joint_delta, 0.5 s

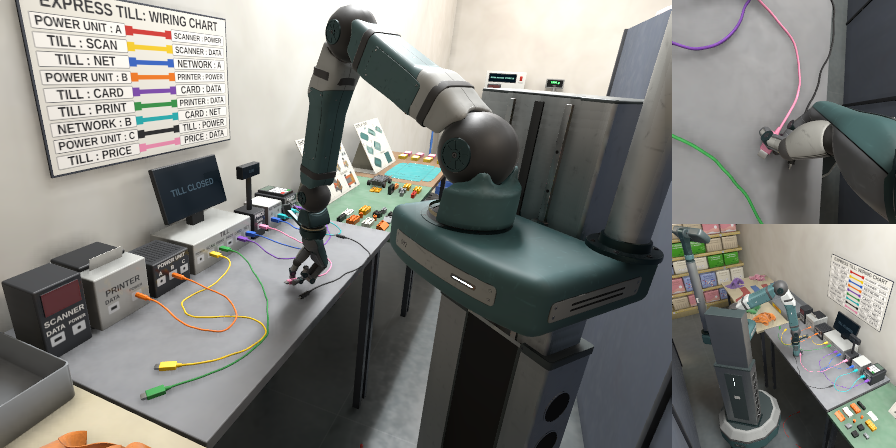R joints 78 55 115 10 98, 180 -405 824, 60 4 -80, -80 -6 -60, 0, tips 50 51 114, 21 43 118, 5 37 70. Torso joints 752. Base. Camera 529 449 1343, -44 -83 -36, -89 45 5

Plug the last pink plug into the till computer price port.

R509484558459411500t495502501i500500500m500500500 B500500500
